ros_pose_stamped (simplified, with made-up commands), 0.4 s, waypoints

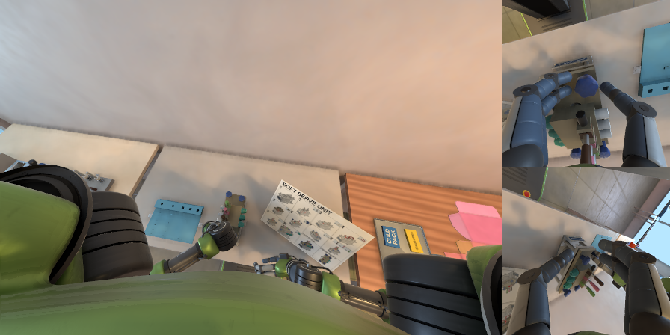R 112 -30 194, -5 74 -67, -52 56 65, 37, tips 0 -28 146, 12 26 147, -12 26 146. L 194 185 135, 0 0 -100, 32 95 0, 42, tips 0 30 146, 12 -29 146, -12 -29 147. Base. Camera 97 11 975, 50 8 -86, 16 -99 0
right_pose: {position: {x: 0.1118, y: -0.0296, z: 0.1941}, orientation: {x: -0.258, y: 0.878, z: 0.395, w: 0.086}}
right_gripper: {position: 0.0368}
right_thumb: {thumb_x: 0.0000, thumb_y: -0.0276, thumb_z: 0.1457}
right_index: {index_x: 0.0115, index_y: 0.0261, index_z: 0.1468}
right_middle: {middle_x: -0.0115, middle_y: 0.0263, middle_z: 0.1462}
left_pose: {position: {x: 0.1939, y: 0.1853, z: 0.1353}, orientation: {x: -0.160, y: -0.987, z: -0.001, w: 0.000}}
left_gripper: {position: 0.0419}
left_thumb: {thumb_x: 0.0000, thumb_y: 0.0301, thumb_z: 0.1457}
left_index: {index_x: 0.0115, index_y: -0.0290, index_z: 0.1464}
left_middle: {middle_x: -0.0115, middle_y: -0.0289, middle_z: 0.1466}
base: {forward: 0.0000, left: 0.0000, turn_left: 0.000}

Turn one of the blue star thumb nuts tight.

right_pose: {position: {x: 0.1117, y: -0.0296, z: 0.1941}, orientation: {x: -0.258, y: 0.878, z: 0.395, w: 0.087}}
right_gripper: {position: 0.0366}
right_thumb: {thumb_x: 0.0000, thumb_y: -0.0278, thumb_z: 0.1458}
right_index: {index_x: 0.0115, index_y: 0.0262, index_z: 0.1468}
right_middle: {middle_x: -0.0115, middle_y: 0.0265, middle_z: 0.1461}
left_pose: {position: {x: 0.1938, y: 0.1852, z: 0.1354}, orientation: {x: -0.160, y: -0.987, z: -0.001, w: 0.001}}
left_gripper: {position: 0.0112}
left_thumb: {thumb_x: 0.0000, thumb_y: 0.0205, thumb_z: 0.1458}
left_index: {index_x: 0.0115, index_y: -0.0154, index_z: 0.1464}
left_middle: {middle_x: -0.0115, middle_y: -0.0151, middle_z: 0.1467}
base: {forward: 0.0001, left: 0.0001, turn_left: 0.000}
